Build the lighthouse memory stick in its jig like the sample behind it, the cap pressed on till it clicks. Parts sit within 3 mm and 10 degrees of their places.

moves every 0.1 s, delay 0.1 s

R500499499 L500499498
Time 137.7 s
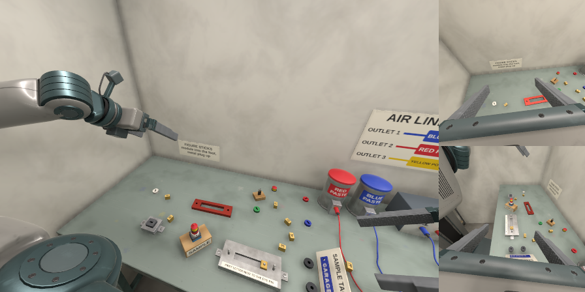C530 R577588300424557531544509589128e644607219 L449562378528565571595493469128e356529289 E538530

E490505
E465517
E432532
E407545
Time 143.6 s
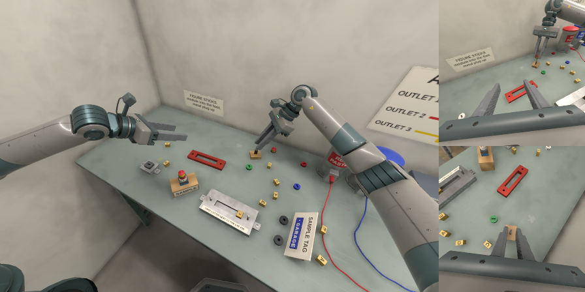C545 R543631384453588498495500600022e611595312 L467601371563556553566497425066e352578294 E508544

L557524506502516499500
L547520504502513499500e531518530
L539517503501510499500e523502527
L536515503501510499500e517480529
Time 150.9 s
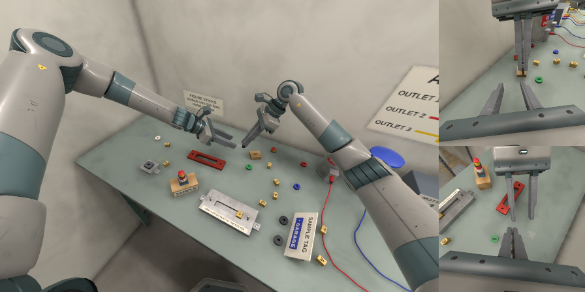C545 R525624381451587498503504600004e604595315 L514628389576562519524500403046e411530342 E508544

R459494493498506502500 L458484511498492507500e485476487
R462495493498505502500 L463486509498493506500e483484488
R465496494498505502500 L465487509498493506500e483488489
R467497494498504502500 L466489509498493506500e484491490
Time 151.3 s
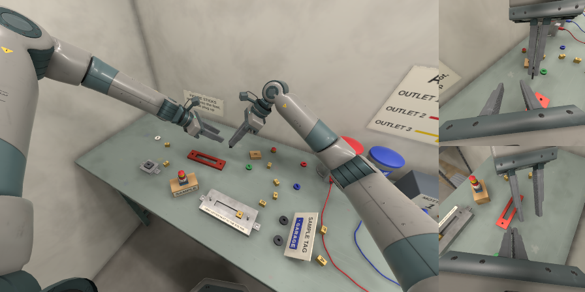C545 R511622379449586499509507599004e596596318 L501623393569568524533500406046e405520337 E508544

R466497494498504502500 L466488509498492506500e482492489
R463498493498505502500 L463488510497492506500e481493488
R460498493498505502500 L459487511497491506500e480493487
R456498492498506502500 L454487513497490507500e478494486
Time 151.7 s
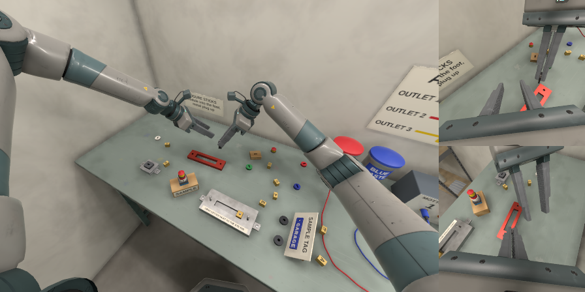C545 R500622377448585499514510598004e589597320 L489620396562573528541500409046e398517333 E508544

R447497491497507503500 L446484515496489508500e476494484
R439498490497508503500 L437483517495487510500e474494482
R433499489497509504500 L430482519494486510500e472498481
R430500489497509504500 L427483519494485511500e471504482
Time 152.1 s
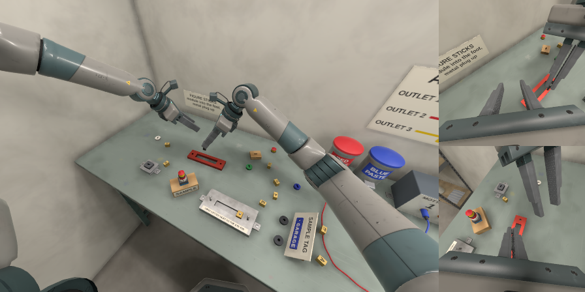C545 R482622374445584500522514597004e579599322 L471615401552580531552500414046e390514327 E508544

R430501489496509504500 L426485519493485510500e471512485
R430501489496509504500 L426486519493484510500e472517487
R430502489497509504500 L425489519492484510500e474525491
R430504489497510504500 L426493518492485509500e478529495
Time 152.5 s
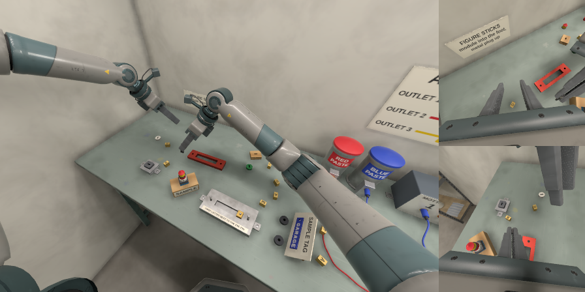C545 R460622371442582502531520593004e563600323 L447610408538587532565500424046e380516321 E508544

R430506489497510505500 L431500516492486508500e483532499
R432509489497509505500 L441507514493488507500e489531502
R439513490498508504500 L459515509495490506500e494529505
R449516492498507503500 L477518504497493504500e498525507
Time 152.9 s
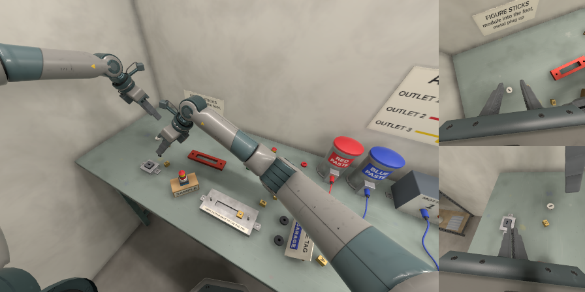C545 R437625368439579505539525589004e547601321 L426611413526592529576499435046e373525319 E508544

R468519495499506503500 L491514501e500518506
R484519496
R495513498
R500506498500501501500 L502499498500500501500
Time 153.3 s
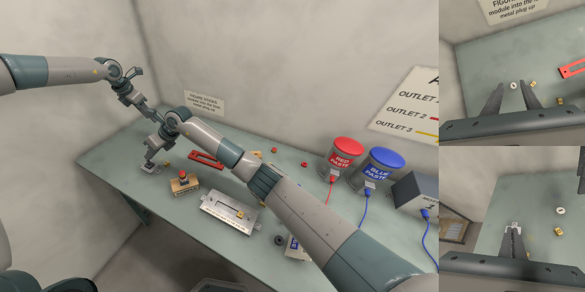C545 R426631367437578507544527586004e537604318 L422615414522593528579500439046e372531320 E508544

R501502499 L501499498
hold
hold
hold
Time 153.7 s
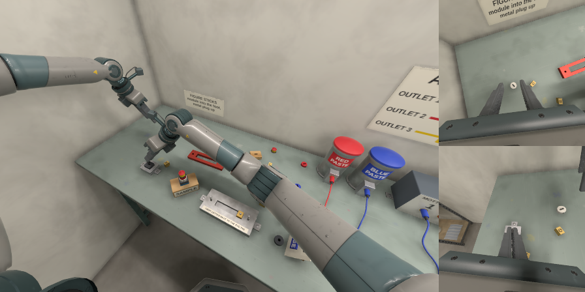C545 R426633367437577508544527585004e537605317 L422616414521594528579500439046e372531320 E508544

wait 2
R502498498 L503498498
hold
R502498499
hold
L501498499
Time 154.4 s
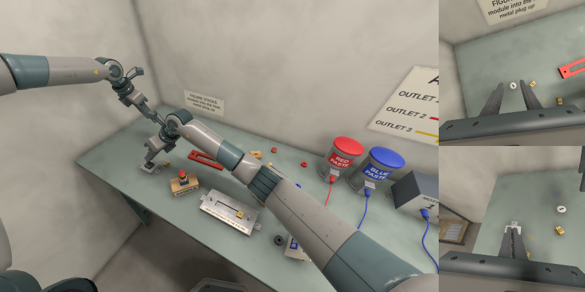C545 R426633367437577508544527585004e537605317 L422615414521594528579500439046e372531320 E508544

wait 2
R500500497
R498503496
R498505496500500499500
R499505497
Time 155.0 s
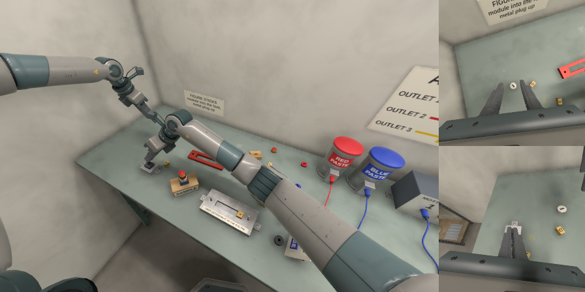C545 R426633366437577508544527585004e537605317 L422615414521594528579500439046e373531320 E508544

R502503499
R504502499
R504501500501501499500
R503500499503501496500
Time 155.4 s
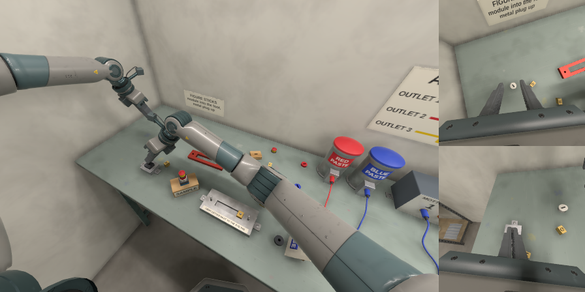C545 R426635366438578508544527585004e537606317 L422615414521594528579500439046e373531320 E508544

R501500498506500492500
R499499498508500489500
R498500497509500487500
R498502497509500487500e486477508
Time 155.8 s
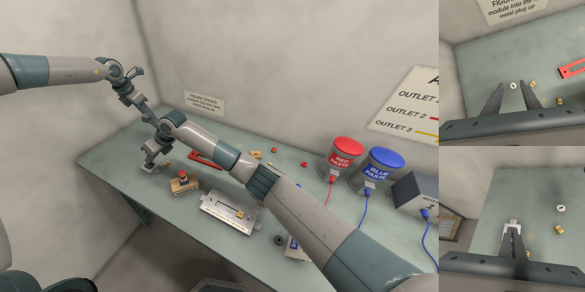C545 R426635366445582513547518587004e536604317 L422615414521594528579500439046e373531320 E508544

R498501497508500489500
hold
hold
hold
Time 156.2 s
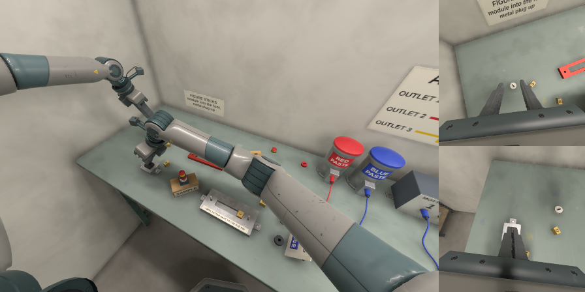C545 R425636366454587520548505587004e532598319 L422615414521594528579500439046e373531320 E508544

R501499499
hold
hold
hold
R500499498
R500500498
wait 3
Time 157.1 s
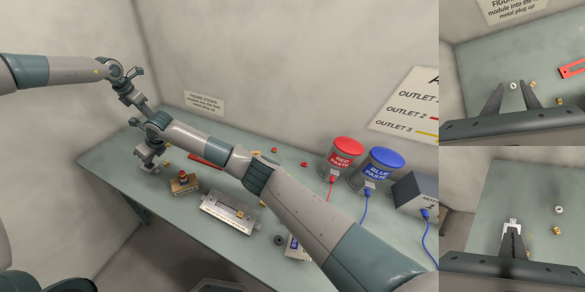C545 R425636365454587520548505588004e532597319 L422615414521594528579500439046e373531320 E508544

R500500498502500497500 L501510498e500512503
R499502498503500495500 L500522499e499521504
R499503498503500495500 L500536499
R499503498502500497522 L499543500
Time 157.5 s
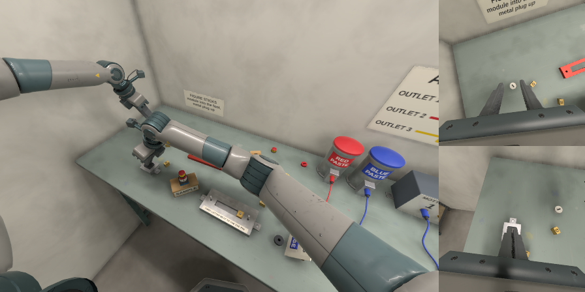C545 R425637365458588522548501588004e531597319 L422619414521594528579500439046e372533320 E508544

R500502498 L500543499
R501499498500500500540 L501538499
R503485498500500501540 L501530498
R507470497500500501514 L501523498500500500500
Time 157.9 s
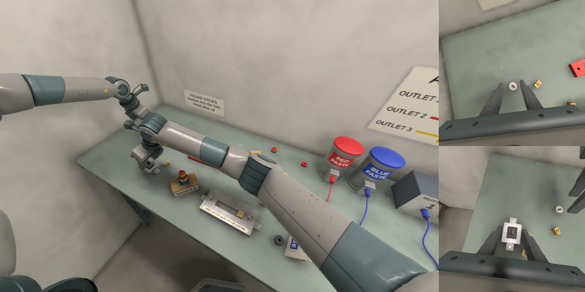C545 R424637365459588523548500588066e530596319 L422633414521594528579500439046e373541322 E508544

R522460492 L501513498
R540458486501500501500
R555462481 L501500499
R564469477501500501500
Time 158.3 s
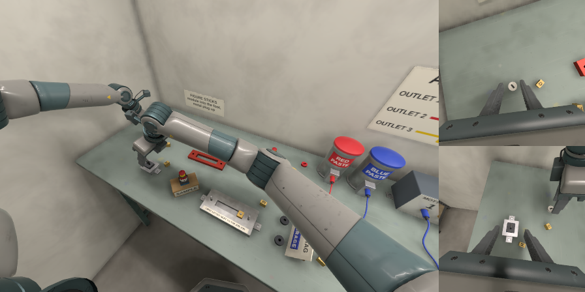C545 R432626363458588524548500587069e536593322 L422638414521594527579500439046e374544323 E508544

R568474476500499501500
R569478476500499501500
R570481475500500501500
R570482475500500501500
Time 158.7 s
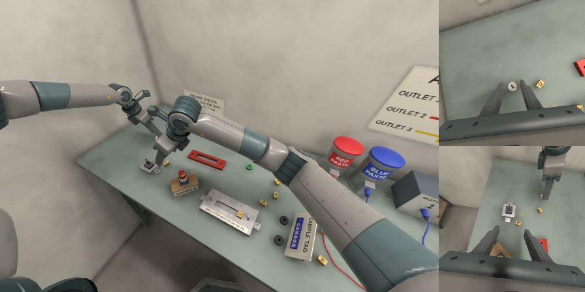C545 R453617356457587524548499588069e555595325 L422638414521594528579500439046e373544323 E508544

R571484475500500501500
R571485475
R572487474500500501500e562508485
R571487474
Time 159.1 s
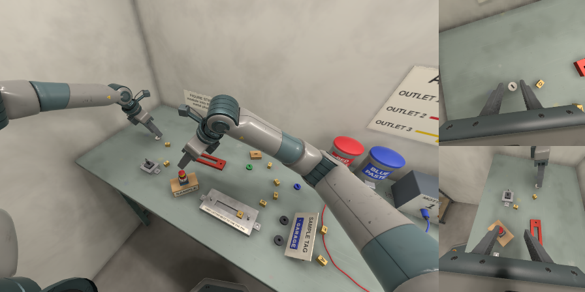C545 R476612348455586525548499588069e576597323 L421638414521594528579500439046e373544323 E508544

R571488474500500501500
R571488475500499501500
R572489475500499501500
R572489475
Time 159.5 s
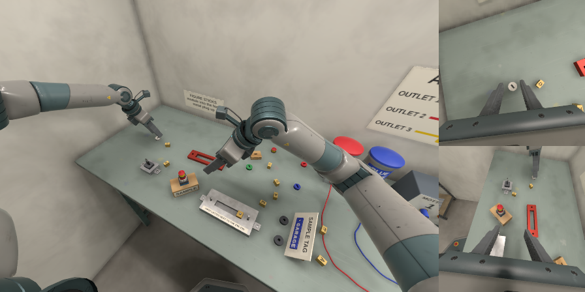C545 R498608340454585526548500588069e596599317 L421638414521594528579500439046e373544323 E508544

R572490474500500501500
R572490474500500501500
R572490474500500501500
R572490475500500501500
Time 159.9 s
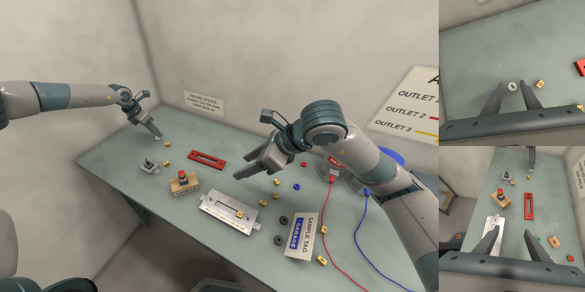C545 R521605333452584526548500588069e618598306 L421638415521594528579500439046e373544323 E508544

R571491475500500501500
R571491475501500501500
R571492475501500501500
R570492475
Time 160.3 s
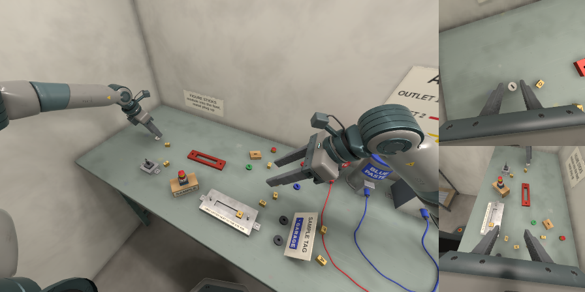C545 R544602325451583527548500588069e640594286 L421638415521594528579500439046e372544323 E508544

R564492477500500501500
R556493479500500501500
R544494484
R532496488
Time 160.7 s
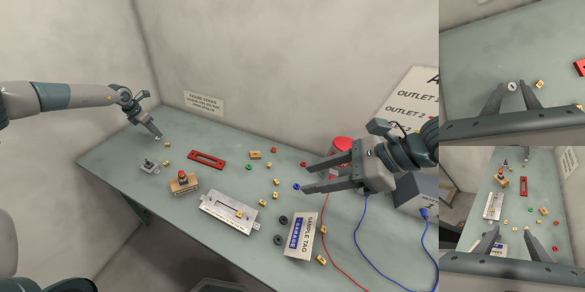C545 R564600318450582528548500588069e657587260 L421638415521594528579500439046e372544324 E508544

R519497493
hold
hold
hold
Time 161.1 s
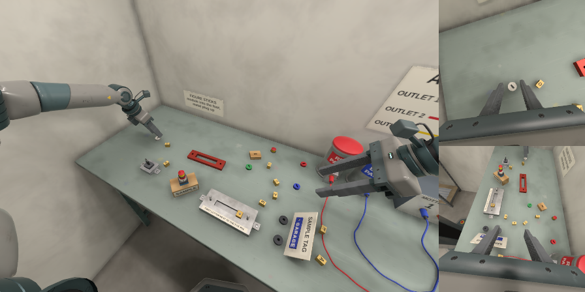C545 R571599316450582528548500588069e662582249 L421638415521594528579500439046e372544324 E508544

hold
hold
hold
L499499499
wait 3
L500508499
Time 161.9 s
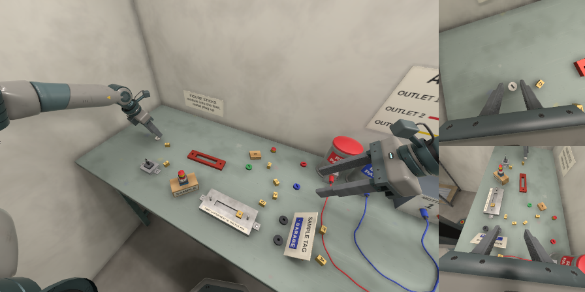C545 R571599316450582528548500588069e662582249 L421638415521594528579500439046e372544324 E508544

L500516499
L500520499
L500517499
L499512499
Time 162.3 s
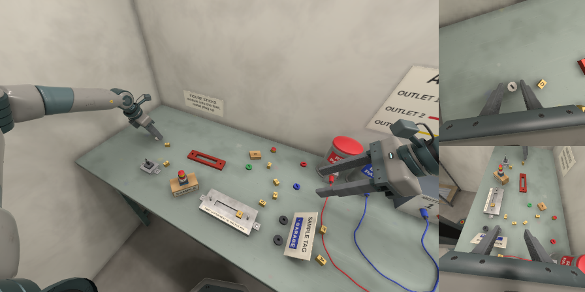C545 R571599316450582528548500588069e662582249 L421643415521594527579500438046e373547324 E508544

L499507499
hold
hold
hold
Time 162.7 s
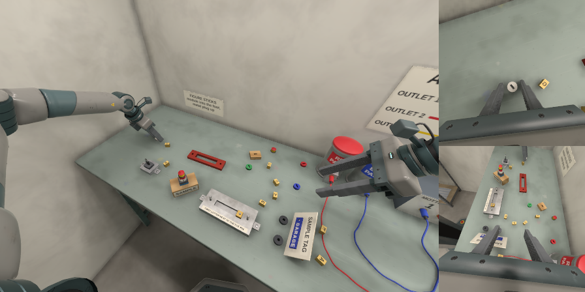C545 R571599316450582528548500588069e662582249 L421646415521594528579500439046e373548325 E508544

L500500499500500500460
L500499499500500500460
L500499499500500500471
hold
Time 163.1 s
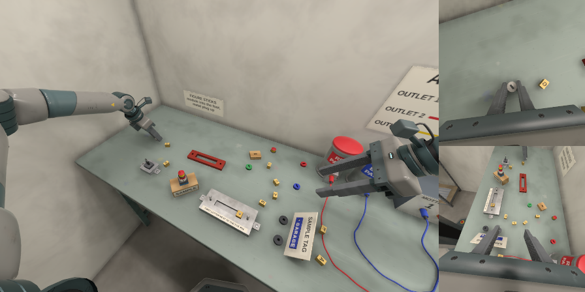C545 R571599316450582528548500588069e662582249 L421646415521594527579500438026e373549325 E508544

L500496498
L500491498
L500482499
L500473499
L500473499e500487499
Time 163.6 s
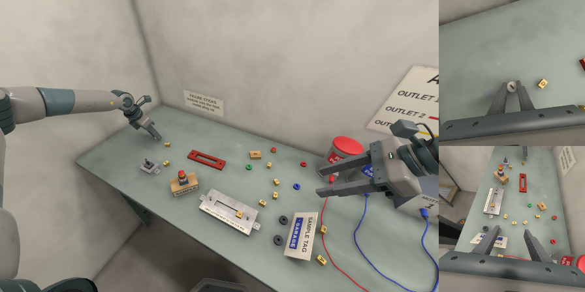C545 R571599316450582527548500588069e662582249 L421643415521594527579500439026e373548324 E508544

L500481499
hold
hold
hold
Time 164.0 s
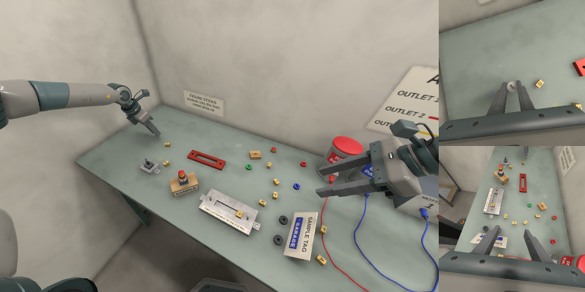C545 R571599316450582528548500588069e662582249 L421637415521594527579500439026e372544324 E508544

L500499499
L500497498500499500500
L500488493501494501500
L500479488501487503500e493489492
L501473479502481504500e490485489
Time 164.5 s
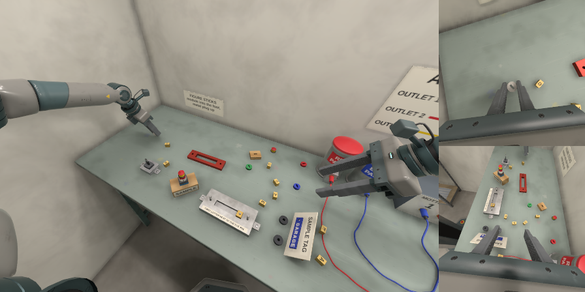C545 R571599316450582527548500588069e662582249 L421637414521594528580500440026e372543323 E508544

L501474472501478505500e489486487
L502477467501476506500e490489488
L502480464501476506500
L502483462500475506500
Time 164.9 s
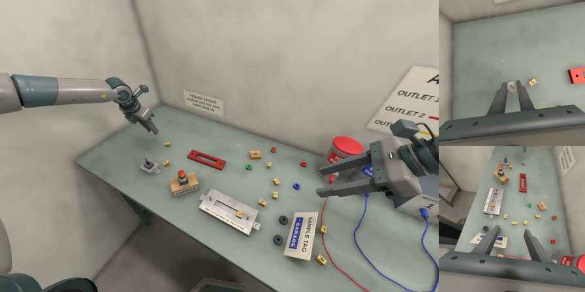C545 R571599316450582528548500588069e662582249 L421628407509594533591506459026e368538319 E508544

L502485460500475506500
L503487459499475506500
L503490458499475506500
L503491457498475506500
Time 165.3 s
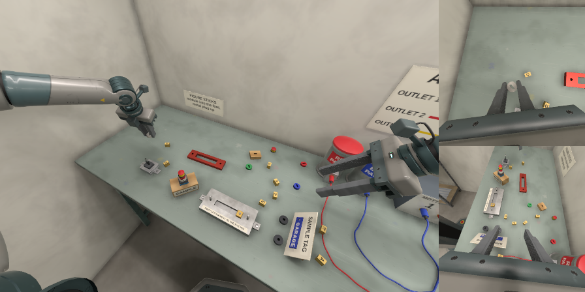C545 R571599316450582527548500588069e662582249 L422623394493594534598512486026e367534316 E508544

L503494456498475506500e512489509
L503496456497475506500e515487511
L503499456497475506500
L502505457497475505500
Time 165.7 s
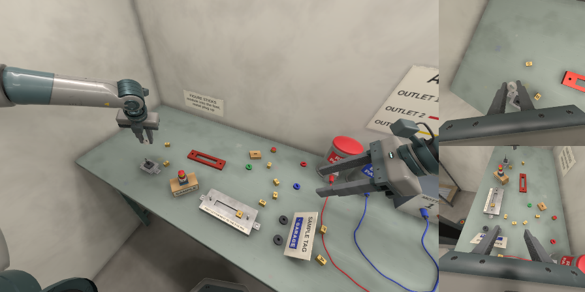C545 R571599317450582527548500588069e662582249 L423621381479594528597518513026e369531318 E508544

L502512460497476505500
L501518471497480504500
L500521483497485503500
L500516493498491502500e509513511
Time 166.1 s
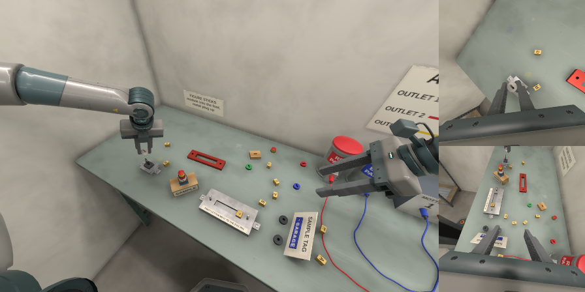C545 R571599317450582528548500588069e662582249 L424624368467593518589525537026e374530323 E508544

hold
hold
hold
hold
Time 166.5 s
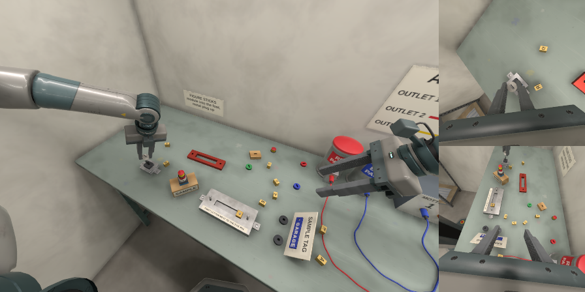C545 R571599316450582528548500588069e662582249 L424629367464592513586527544026e376533325 E508544

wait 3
L499500499
hold
hold
L500502501500499499500
L501503502500498499500
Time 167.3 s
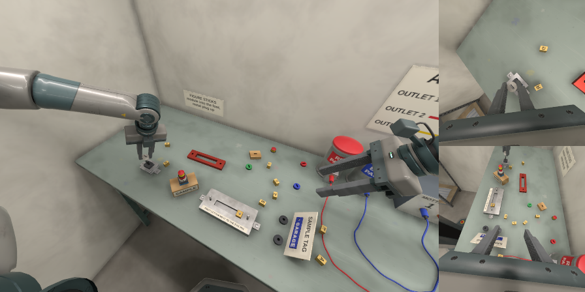C545 R571599316450582528548500588069e662582249 L424629367464592513586527544026e376534325 E508544

L501504502
L500503500
L499502498
L498501497
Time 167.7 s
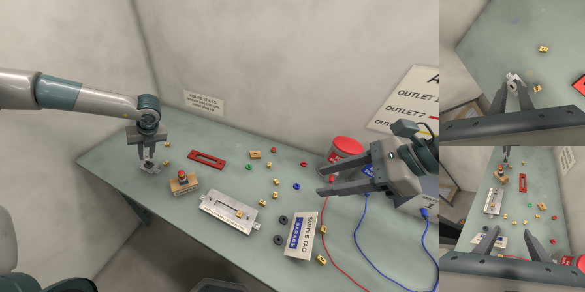C545 R571599316450582528548500588069e662582249 L424630367465593513585526545026e377534326 E508544

L498500496
L498500497501500500500
L498501498504500498500
L499502499508500496500
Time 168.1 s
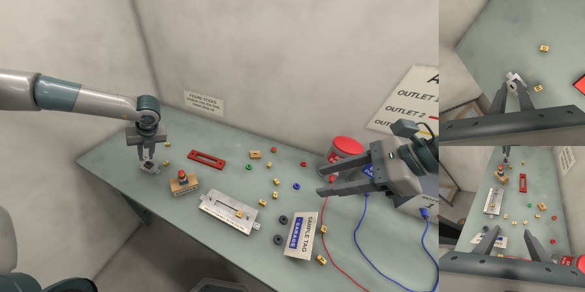C545 R571599316450582528548500588069e662582249 L424630367465593513585526545026e376535325 E508544

L500503499511501496500
L501503499513501497500
L501504500510501498500
L500504500
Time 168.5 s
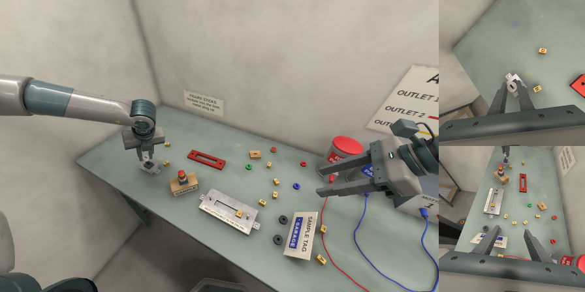C545 R571599317450582528548500588069e662582249 L424630367468592523586519547026e372536323 E508544

hold
hold
hold
L498501499496500501500
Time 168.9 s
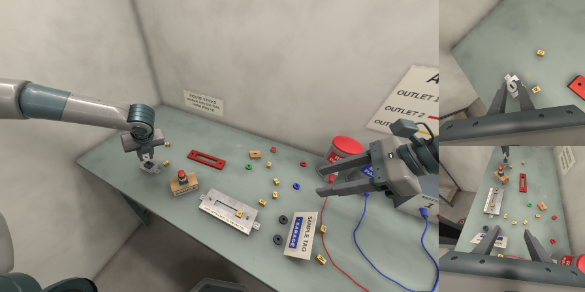C545 R571599317450582528548500588069e662582250 L424630367469591528587515548026e371537322 E508544

L498498500492499502500
L498496501488499503500e515491511
L500494501487499504500
L500494500490499503500
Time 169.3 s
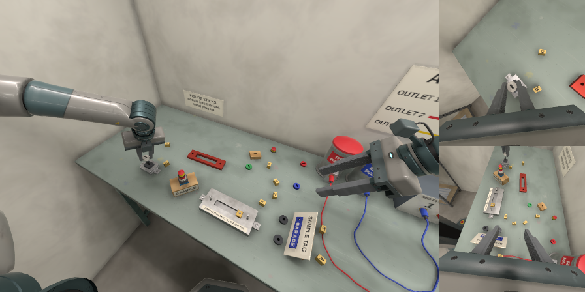C545 R571599317450582528548500588069e662582249 L424630367467592521586520547026e373536323 E508544

hold
hold
hold
hold
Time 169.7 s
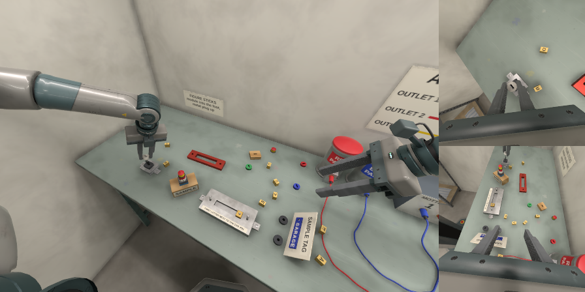C545 R571599316450582528548500588069e662582249 L424629367464593513585527545026e376534325 E508544

hold
L501501500
L501502499
L501503499
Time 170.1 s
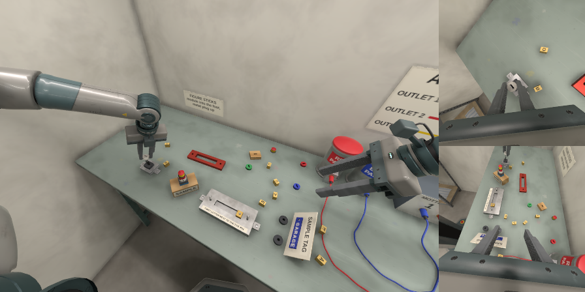C545 R571599316450582528548500588069e662582249 L424630367464593513585527545026e376534325 E508544

L500502498
L499501497
L498501496
L497500496
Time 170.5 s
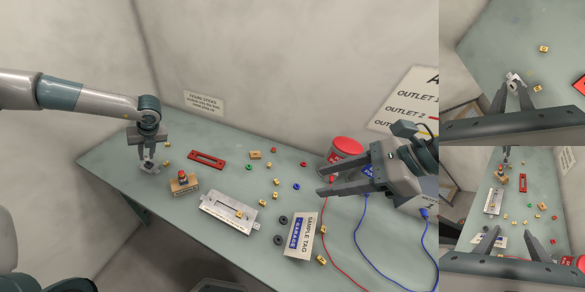C545 R571599316450582528548500588069e662582249 L424630367464593513585527546026e377534326 E508544

L497501497501500500500
L499501498504500498500
L500501498508500496500
L500502499511501496500
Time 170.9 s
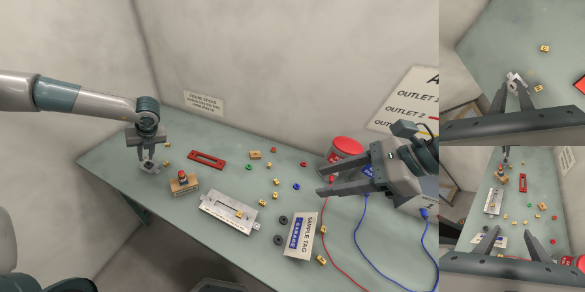C545 R571599316450582528548500588069e662582249 L424631366465593515585525546026e376535325 E508544

L501502499513501496500
L501502500510501498500
hold
hold
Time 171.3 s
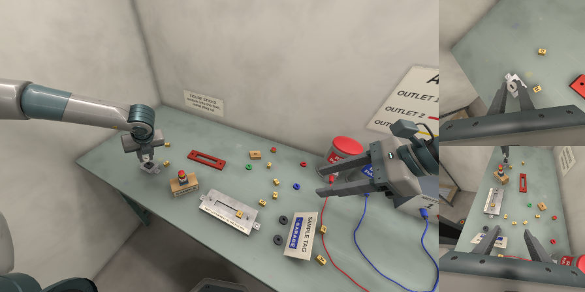C545 R571599317450582528548500588069e662582249 L424632367469591527586516548026e371537322 E508544

hold
hold
hold
hold
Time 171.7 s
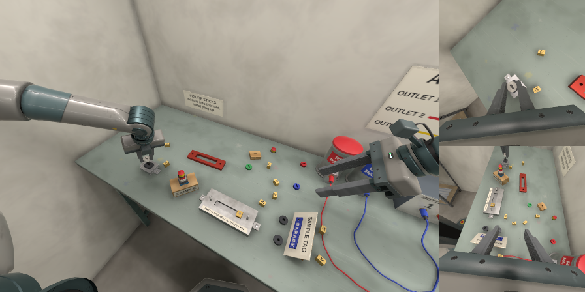C545 R571599317450582528548500588069e662582249 L424632367469591527587515548026e371537322 E508544

L500500500501500501500
L501502500503500502500
L501504500
L501504500
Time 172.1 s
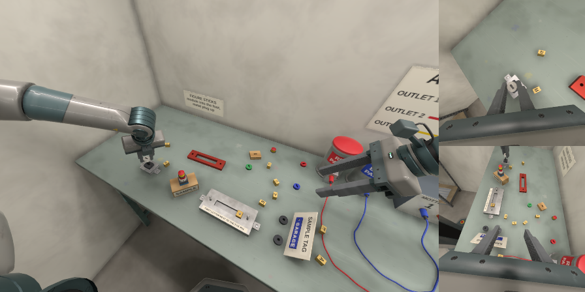C545 R571599317450582528548500588069e662582249 L424632367468590529586516548026e372537322 E508544

L500503500501500502500e502510504
L499503499501500502500e501512503
L499503499501500499500
L498503499501500495500
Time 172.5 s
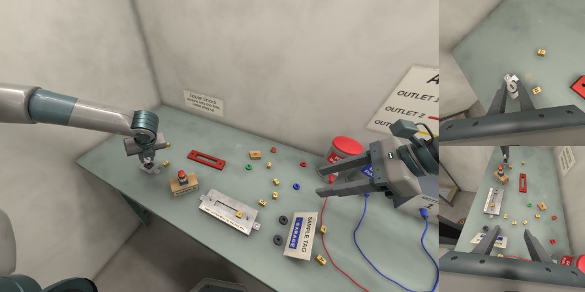C545 R571599316450582528548500588069e662582249 L424633367466589530586517548026e372540323 E508544

L498504498500500490500
L498506498500500487500
L498506498499500489500
hold
